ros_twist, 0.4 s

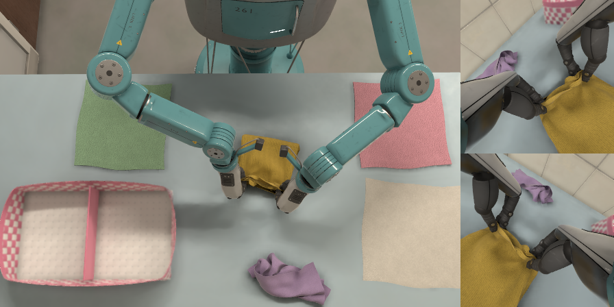R 545 -43 804, -25 24 -94, 96 -7 -27, 1, tips 16 34 125, 22 50 126, 6 50 126. L 572 64 804, -32 -12 -94, -90 33 27, 0, tips 15 -37 125, 21 -50 126, 4 -47 123. Base. Camera 767 -67 2042, -23 -1 -97, -1 100 0

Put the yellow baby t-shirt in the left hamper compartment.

right_twist: {linear: {x: -0.016, y: 0.000, z: 0.081}, angular: {x: -0.04, y: -0.12, z: 0.04}}
right_gripper: {position: 0.000}
right_thumb: {thumb_x: 0.000, thumb_y: 0.000, thumb_z: 0.000}
right_index: {index_x: 0.000, index_y: 0.000, index_z: 0.000}
right_middle: {middle_x: 0.000, middle_y: 0.000, middle_z: 0.000}
left_twist: {linear: {x: -0.016, y: 0.005, z: 0.079}, angular: {x: -0.01, y: -0.12, z: -0.04}}
left_gripper: {position: 0.000}
left_thumb: {thumb_x: 0.000, thumb_y: 0.000, thumb_z: 0.000}
left_index: {index_x: 0.000, index_y: 0.000, index_z: 0.000}
left_middle: {middle_x: 0.000, middle_y: 0.000, middle_z: 0.000}
cmd_vel: {linear: {x: 0.000, y: 0.000}, angular: {z: 0.000}}
